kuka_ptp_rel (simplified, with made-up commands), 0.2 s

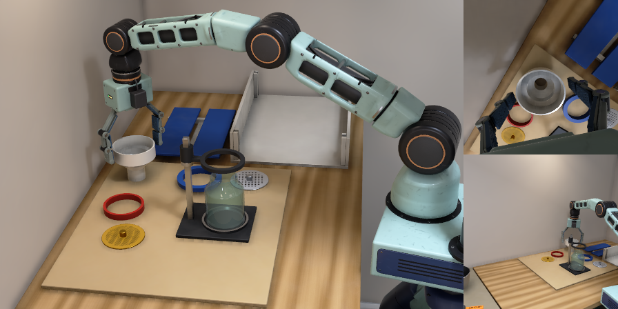R joints 2 57 -2 44 2 78 25, 703 -27 84, 1 0 -100, -48 -88 -1, 123. Torso joints 318. Camera -86 1321 913, 33 -81 -48, -93 -36 -3

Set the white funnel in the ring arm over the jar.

PTP_REL {A1 -0.02, A2 0.00, A3 -0.03, A4 0.01, A5 0.03, A6 0.00, A7 0.17}
GRIP(92.2)
